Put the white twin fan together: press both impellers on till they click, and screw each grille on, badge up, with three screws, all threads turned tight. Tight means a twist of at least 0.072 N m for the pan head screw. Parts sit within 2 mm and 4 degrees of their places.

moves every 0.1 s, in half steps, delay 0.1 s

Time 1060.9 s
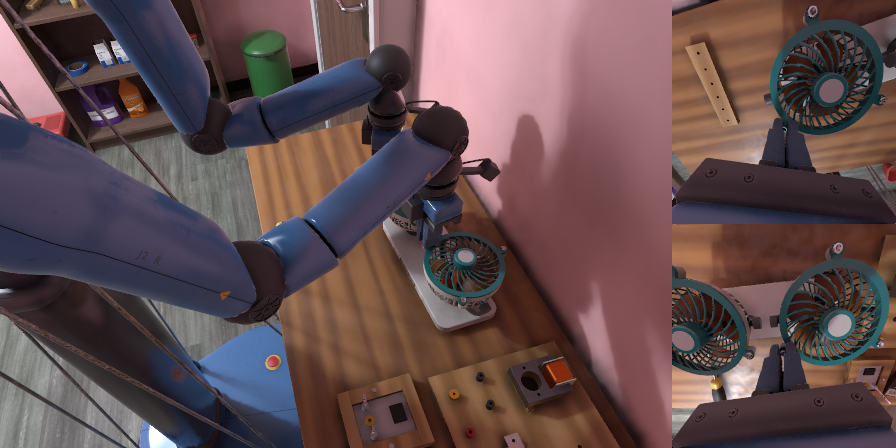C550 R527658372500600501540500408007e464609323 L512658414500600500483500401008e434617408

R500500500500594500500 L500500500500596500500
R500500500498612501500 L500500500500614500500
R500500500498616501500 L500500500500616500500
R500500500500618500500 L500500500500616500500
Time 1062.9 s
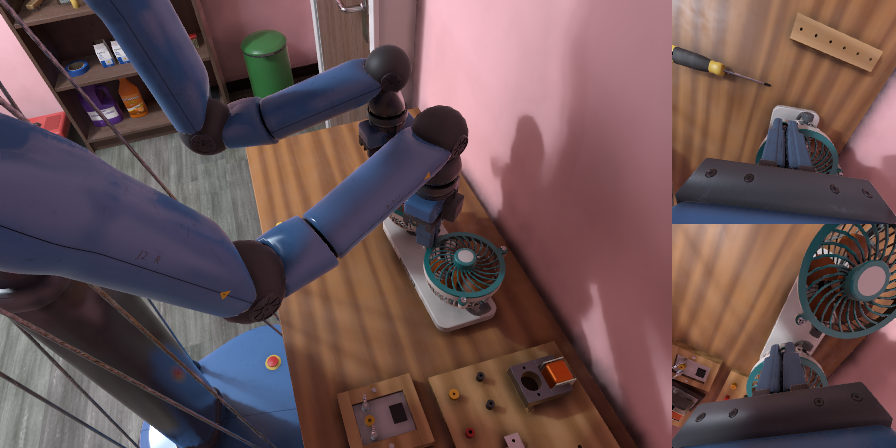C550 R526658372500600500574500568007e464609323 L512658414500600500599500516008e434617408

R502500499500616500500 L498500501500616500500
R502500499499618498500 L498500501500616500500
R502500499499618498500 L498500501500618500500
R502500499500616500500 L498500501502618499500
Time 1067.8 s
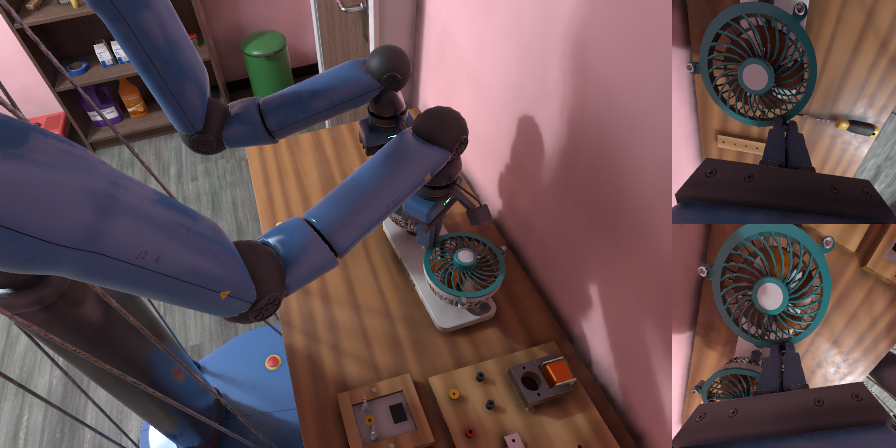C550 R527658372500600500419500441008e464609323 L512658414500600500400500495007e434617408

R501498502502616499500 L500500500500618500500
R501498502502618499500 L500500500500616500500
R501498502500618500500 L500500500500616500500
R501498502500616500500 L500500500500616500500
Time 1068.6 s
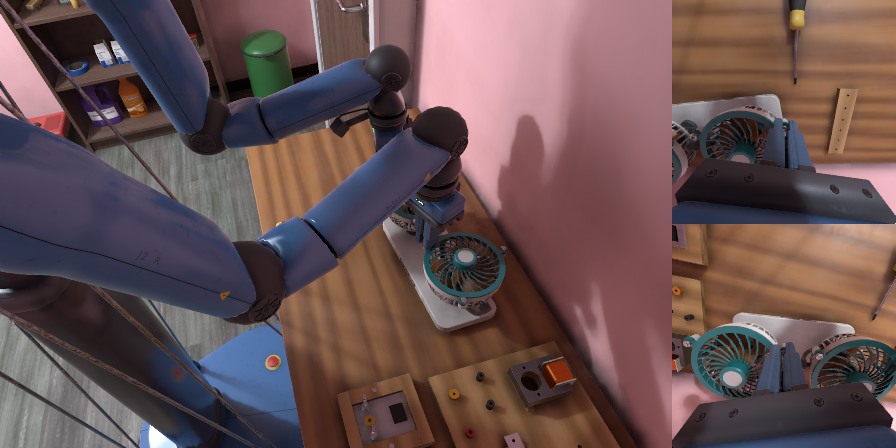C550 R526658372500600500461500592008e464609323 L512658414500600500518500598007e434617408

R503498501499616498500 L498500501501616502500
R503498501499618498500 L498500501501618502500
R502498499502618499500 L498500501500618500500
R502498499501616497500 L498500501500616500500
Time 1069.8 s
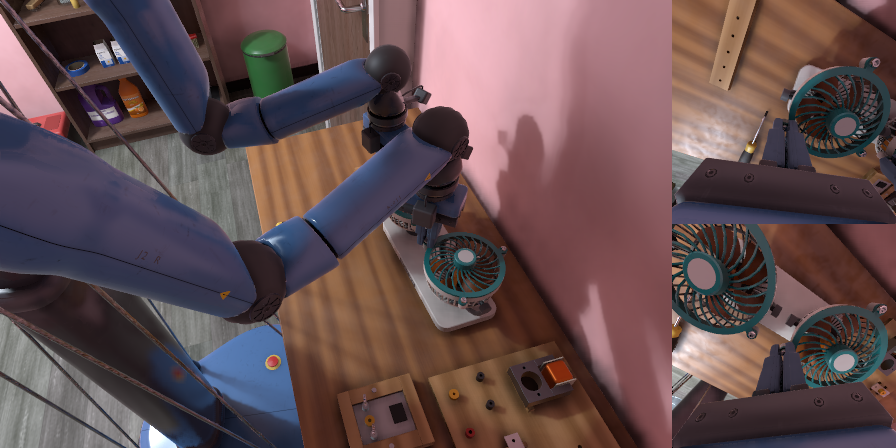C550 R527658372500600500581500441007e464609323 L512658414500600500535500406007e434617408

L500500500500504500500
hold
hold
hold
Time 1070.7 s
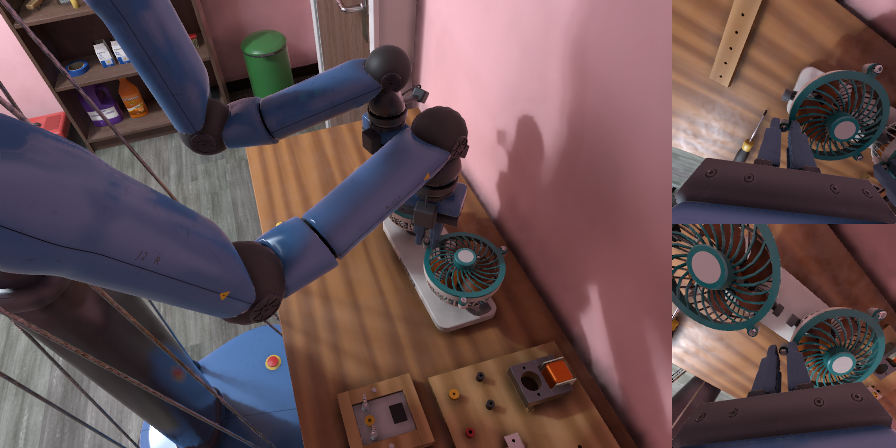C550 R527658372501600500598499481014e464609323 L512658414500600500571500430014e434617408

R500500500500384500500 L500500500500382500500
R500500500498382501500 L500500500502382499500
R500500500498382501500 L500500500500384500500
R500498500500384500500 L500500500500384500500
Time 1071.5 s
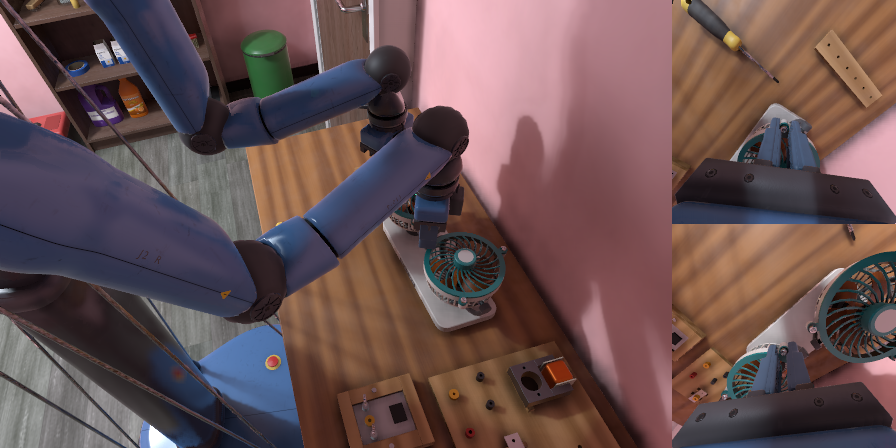C550 R527658372500600500497500600014e464609323 L512658414500600500553500585014e434617408

R500500500500384500500 L500500500500384500500
R500500500500382500500 L500500500500384500500
R500498500500382500500 L500500500500382500500
R500498500500384500500 L500500500500382500500
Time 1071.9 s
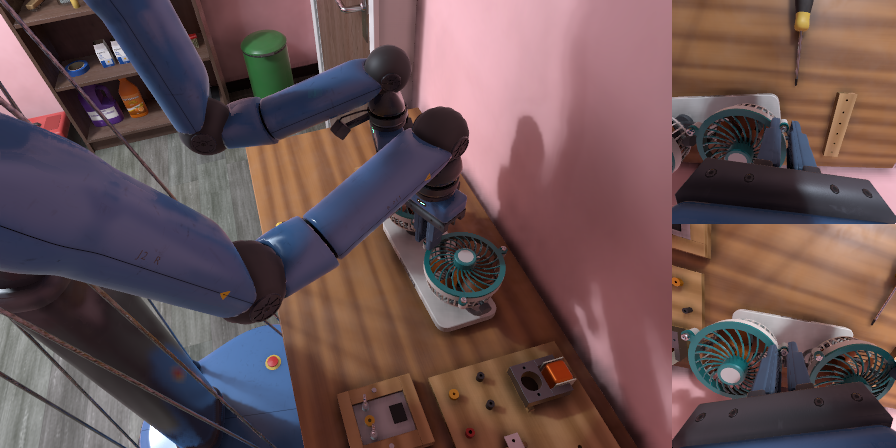C550 R527658372500600500420500560014e464609323 L512658414500600500467500594014e434617408

R500500500500384500500 L500500500500384500500
R500500500499382498500 L500500500500384500500
R500500500499382498500 L500498500500382500500
R498500501500384500500 L500500500500382500500
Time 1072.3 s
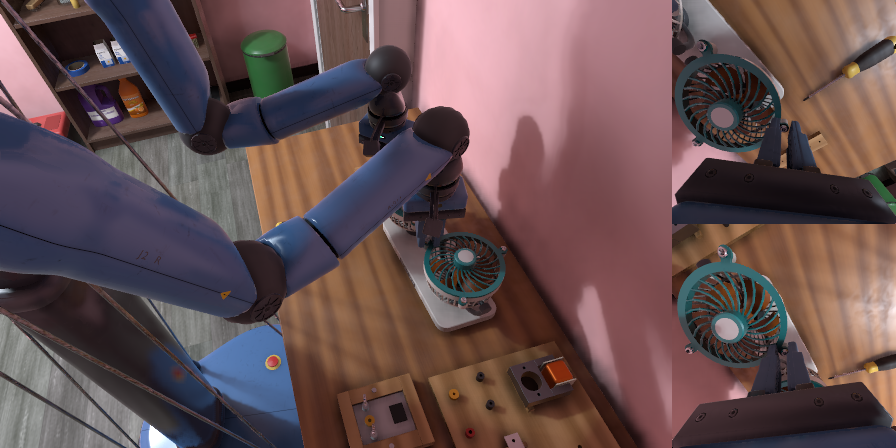C550 R527658372500600500403500475014e464609323 L512658414500600500406500533014e434617408

R500500500500384500500 L500500500500382500500
R500500500500382500500 L500500500500384500500
R500500500500382500500 L500500500500384500500
R500498500500382500486 L500500500500382500486
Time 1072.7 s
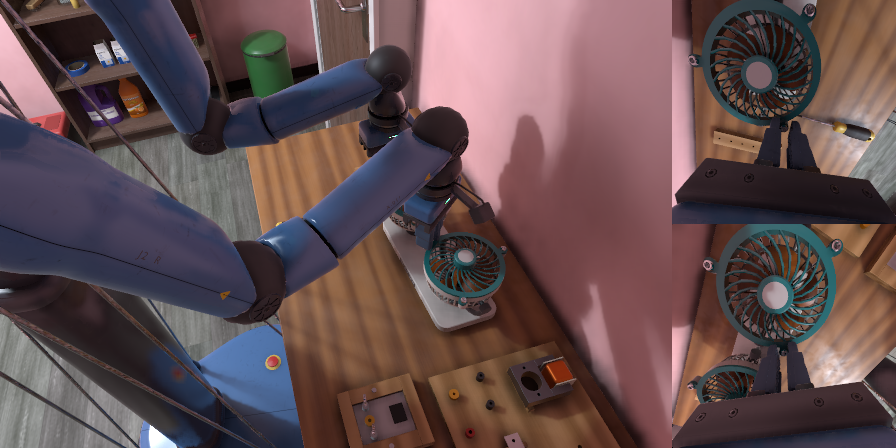C550 R527658372500600500459500409014e464609323 L512658414500600500415500447014e434617408

R500498500500384500500 L500498500500382500500
R500500500500392500500 L499498498502392499500
R500500500500432500500 L500500500502432499500
R499500498500484500500 L500500500500484500500
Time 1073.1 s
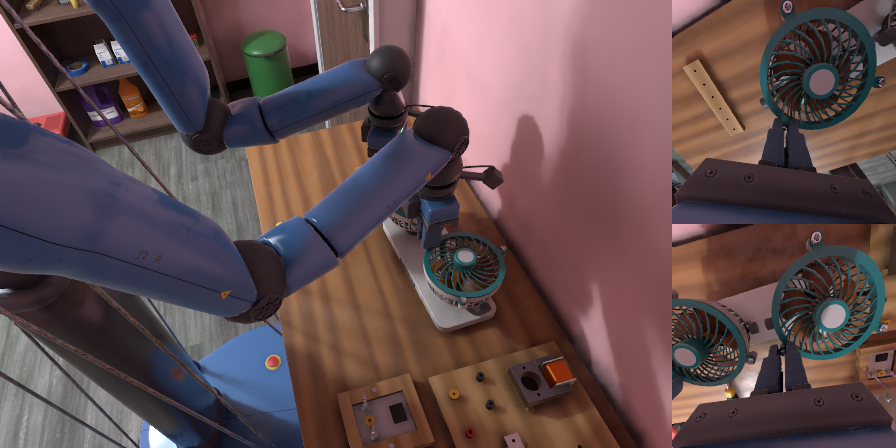C550 R527658372500600500538500408007e464609323 L512658414500600500481500402008e434617408

R499500498500546500500 L500500500500546500500
R499500498500594500500 L500500500500594500500
R500500500500614500500 L500500500500614500500
R500500500500618500500 L500500500500618500500
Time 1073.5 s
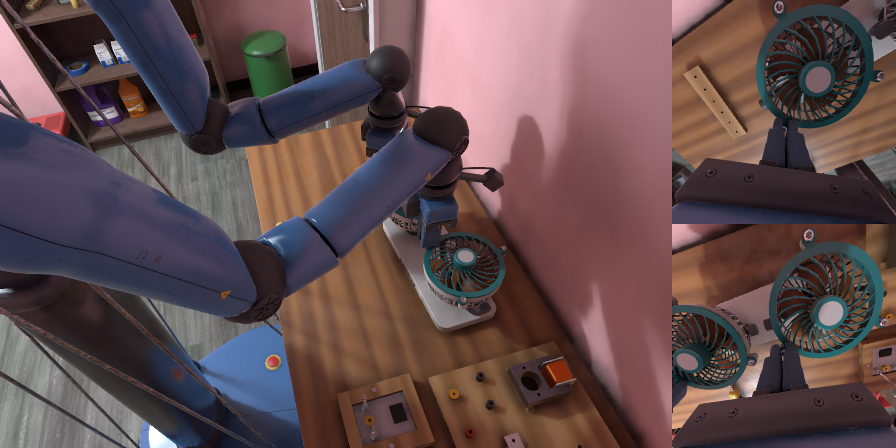C550 R527658372500600500495500400007e464609323 L512658414500600500441500419007e434617408

R500500500500618500500 L500500500500618500500
R500500500500616500500 L500500500500616500500
R500500500500616500500 L499500498500616500500
R500500500500616500500 L499500498500618500500
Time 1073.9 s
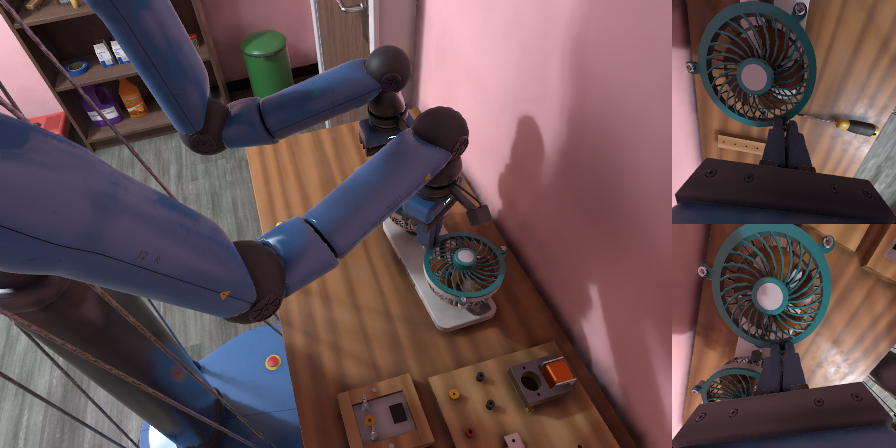C550 R527658372500600500419500441007e464609323 L512658414500600500400500495007e434617408

R500500500500618500500 L499500498498618501500
R500500500500618500500 L499500498498616501500
R501500502500616500500 L499500498500616500500
R501500502500616500500 L497500499500618500500
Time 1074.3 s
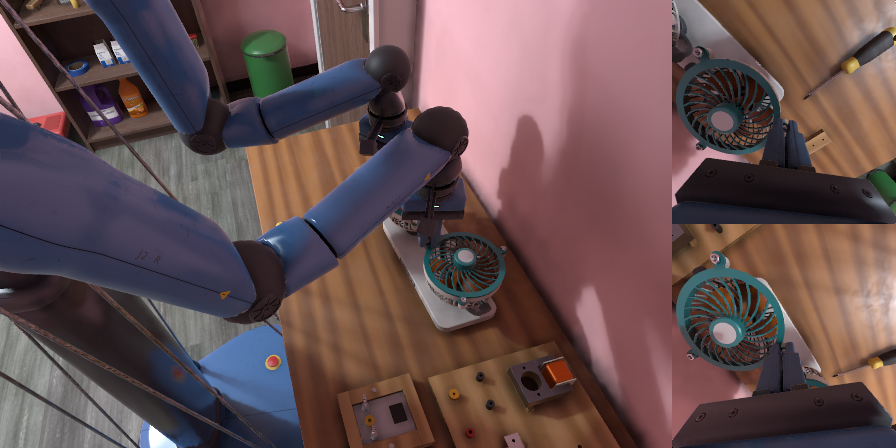C550 R526658372500600500404500527007e464609323 L512658414500600500434500575007e434617408

R501500502502618499500 L497500499501618502500
R501498502502618499500 L497500499501616502500
R503498501500616500500 L497500499500616500500
R503498501500616500500 L497500499500618500500
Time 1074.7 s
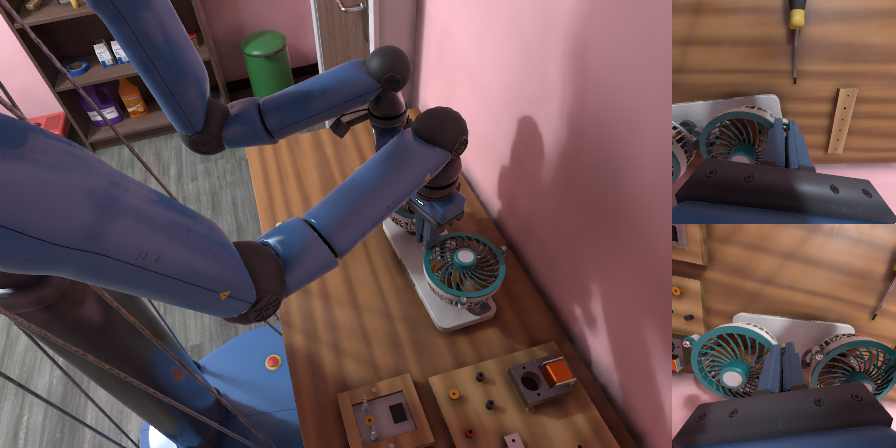C550 R526658372500600500460500592007e464609323 L512658414501600500517500598007e434617408

R503498501501618497500 L498500501501618502500
R502498499501618497500 L498500501501616502500
R502498499500618500500 L498500501501616502500
R500498500500614500500 L498500501500614500500
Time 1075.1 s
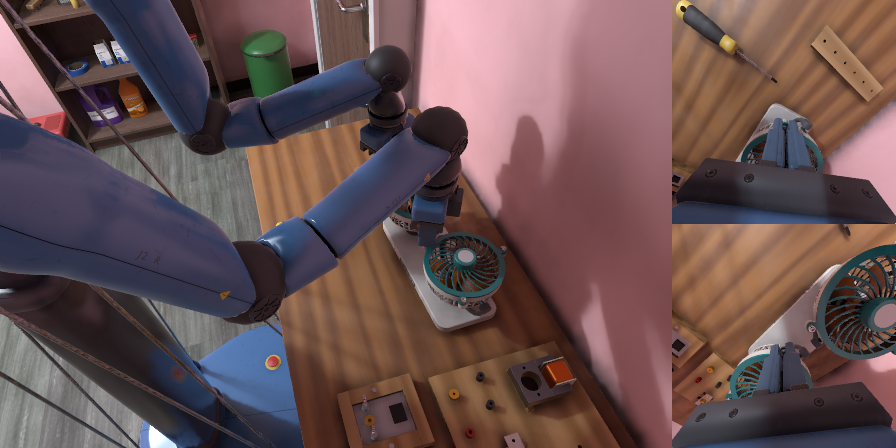C550 R527658372500600500546500589007e464609323 L512658414500600500588500548007e434617408

R500498500500596500500 L499500498500596500500
R500500500500574500500 L499500498500574500500
R500500500500554500500 L499500498500554500500
R501500502502538499500 L500500500500538500500
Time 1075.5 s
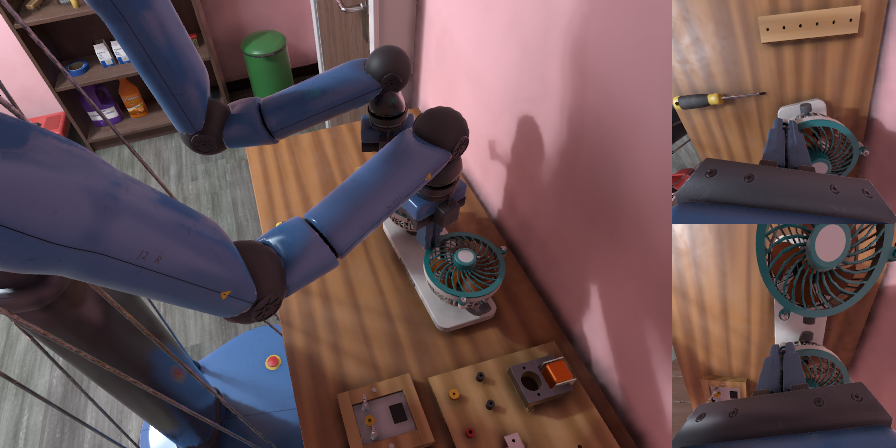C550 R527658372500600500591500541007e464609323 L512658414500600500599500484007e434617408

R501498502502524499500 L498500501500526500500
R501498502500516500500 L498500501500516500500
hold
hold
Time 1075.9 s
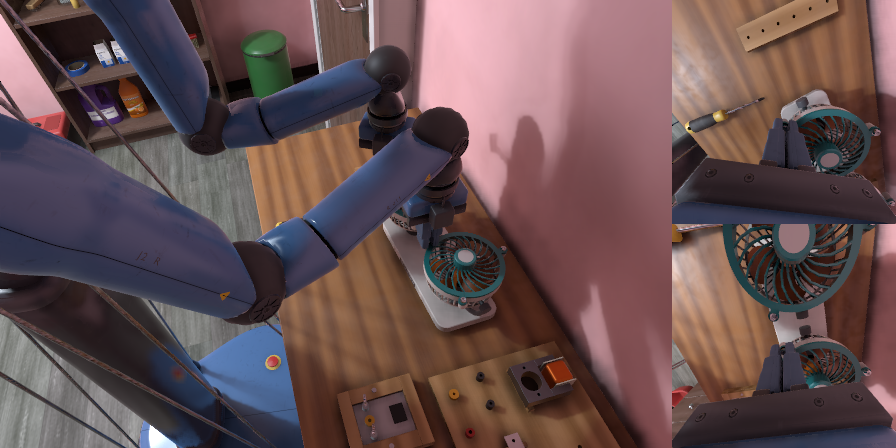C550 R527658372500600500597500525007e464609323 L512658414500600500595500467007e434617408

R501498502502500499510 L498500501500500500510
R501498502502500499507 L498500501500500500507
hold
hold
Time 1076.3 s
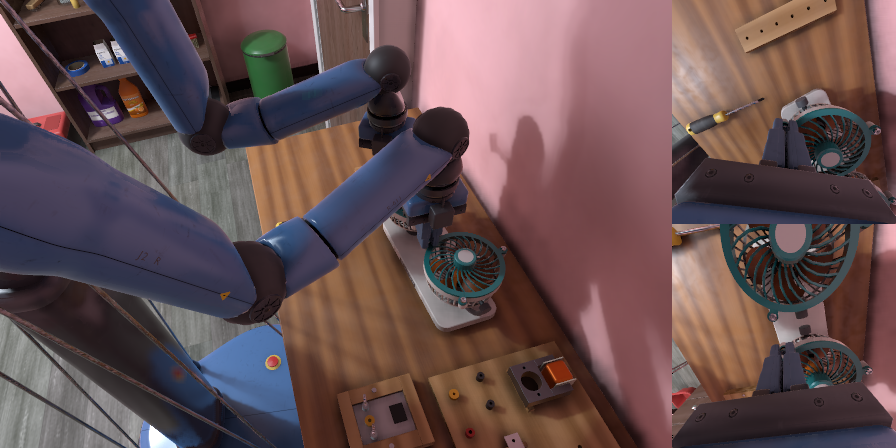C550 R527658372500600500597500525007e464609323 L512658414501600500594500467008e434617408

L500500500
hold
R499500498 L503498501
R498494494499500498500 L504496507502500496500
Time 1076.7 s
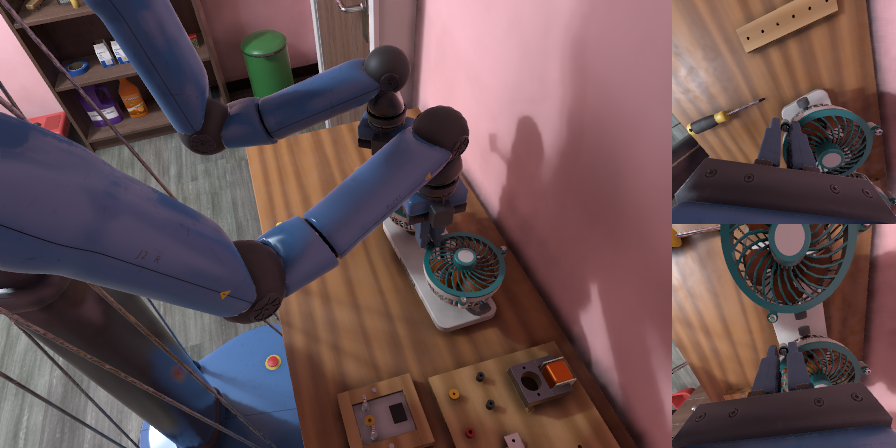C550 R527658372500600501597500525014e464609323 L512658414500600500594500467014e434617408

R498484489499500496500 L505494514503500491500
R496470481502500492500 L509488528508500483500
R496462469504500485540 L516480542513500472540
R495460450505500475540 L522474553517500462540
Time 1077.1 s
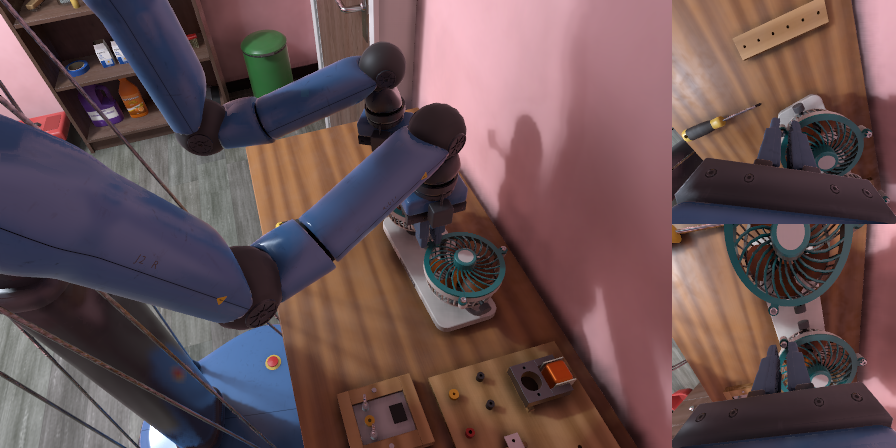C550 R527653369505600501597494525014e460611319 L514656419510599505594492467014e430617408

R493464432506500469540 L525470565520500455540
R490474417509500463540 L527470571521500452540
R490486407508500456540 L528474573521500449540
R491496402509500453532 L527480571523500448527
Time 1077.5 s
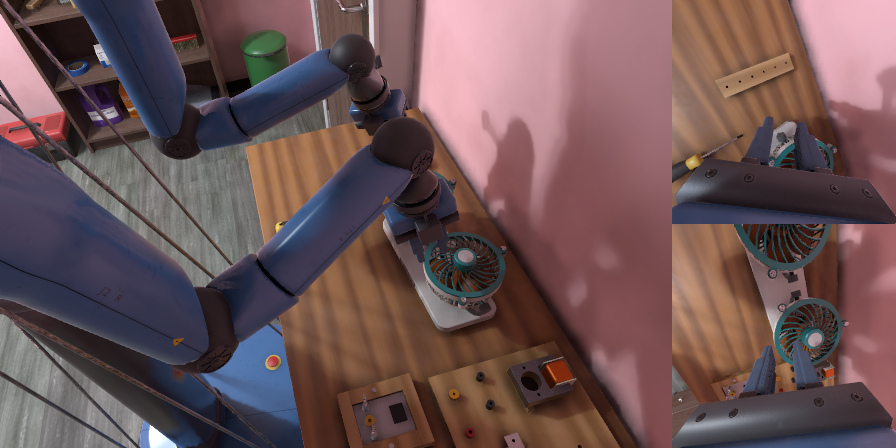C550 R525646353530595507592469523041e441617304 L520650433543589518587466464046e417617406

R490500400509500453500 L526484570522500451500
R490502403510500454500 L522490560518500459500
R490502407508500456500 L515494548514500467500
R490502422507502461500 L511494531510498476500
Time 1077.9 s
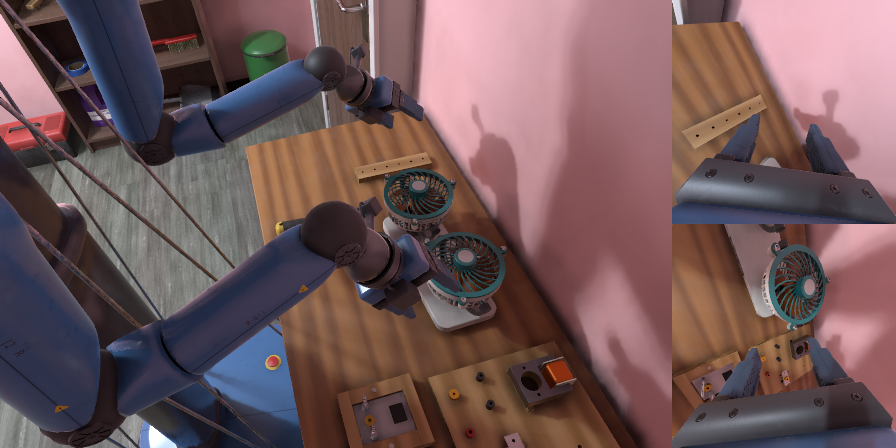C550 R523646332561578514576438520066e412614290 L525647447569566529571445457065e410616402

R492502438507500468500 L506498520507498486500
R495502457504500478500
R496502473501502487500
R498502487
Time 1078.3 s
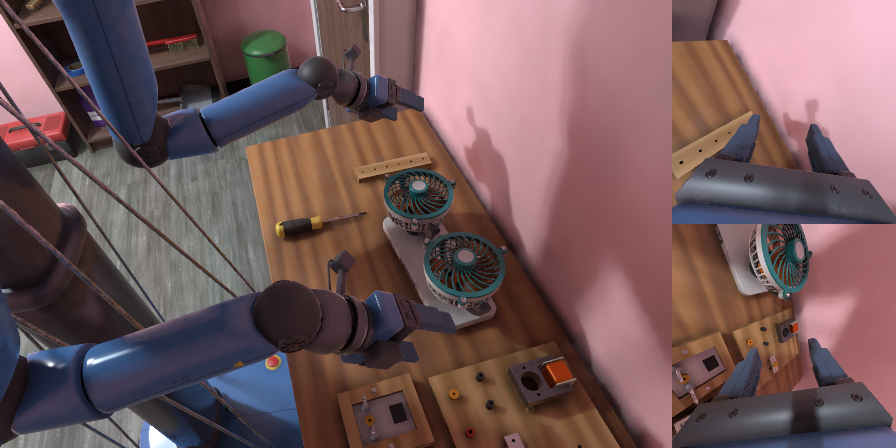C550 R521646320576563517561422517066e398609292 L526647451575558532566440455065e409616401

hold
R502500499500500500500
hold
hold
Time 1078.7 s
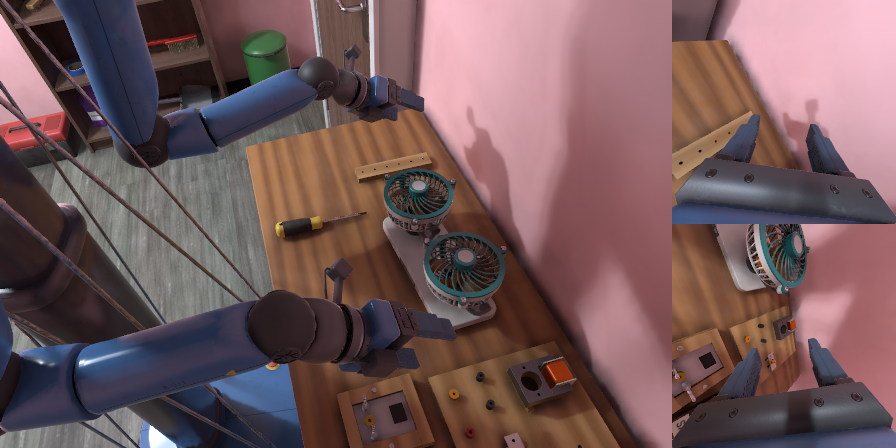C550 R521647318577562517560422517066e398609292 L526647451574558532566440455065e409616401

hold
hold
hold
hold
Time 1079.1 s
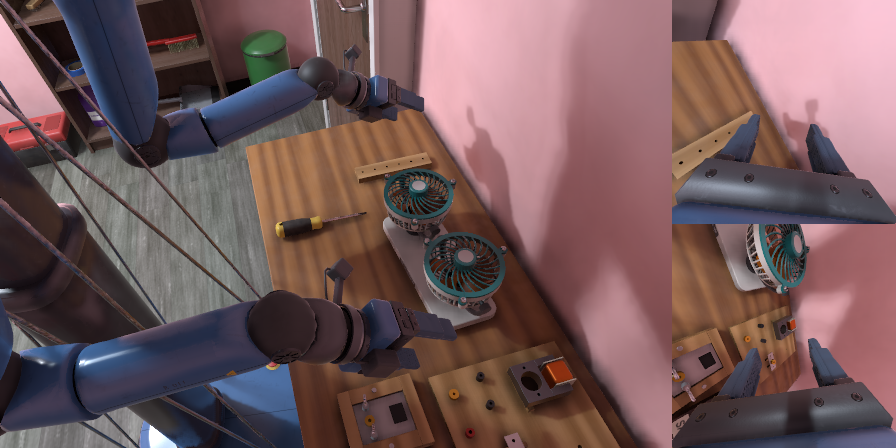C550 R521647319577562517560422517066e398609292 L526647451574558532566440455065e409616401

hold
hold
hold
hold
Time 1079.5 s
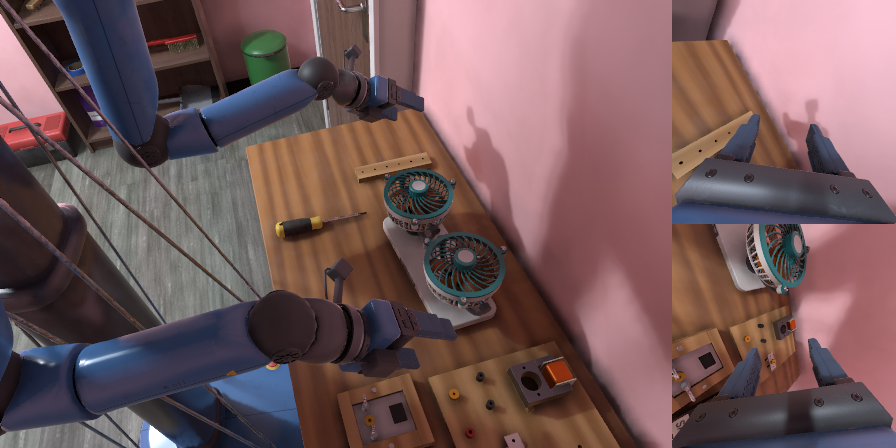C550 R521647319577562517560422517066e398609292 L526647451574558532566440455065e409616401

done
